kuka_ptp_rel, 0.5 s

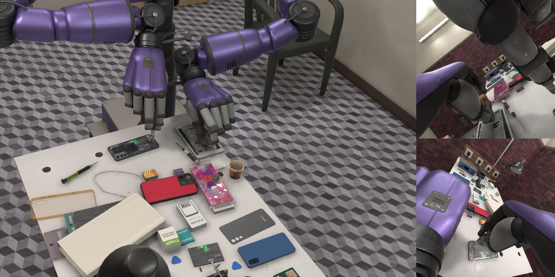R joints 89 49 -97 138 40 -104 111, 623 -307 103, 9 -7 -99, 90 -42 11, 0, tips 28 70 217, 41 92 219, 10 92 219, -18 75 98, -39 73 89. L joints 78 1 -106 99 -4 -94 104, 764 -168 59, 62 -6 -78, -78 7 -62, 12, tips 29 -54 196, 30 -110 198, 11 -76 130, -17 -70 116, -37 -69 104. Torso joints 397. Camera 1810 -852 1126, -65 42 -64, 48 87 8

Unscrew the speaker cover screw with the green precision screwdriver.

R: PTP_REL {A1 0.23, A2 -0.09, A3 -1.07, A4 0.01, A5 -0.38, A6 0.41, A7 0.63}
R: SET_thumb({thumb_x -0.9, thumb_y -2.7, thumb_z 0.7})
R: SET_index({index_x 0.7, index_y 2.0, index_z 1.1})
R: SET_middle({middle_x 0.1, middle_y 1.7, middle_z 1.1})
L: PTP_REL {A1 -0.06, A2 -0.01, A3 -0.04, A4 -0.07, A5 -0.03, A6 0.04, A7 0.03}
L: GRIP(12.1)
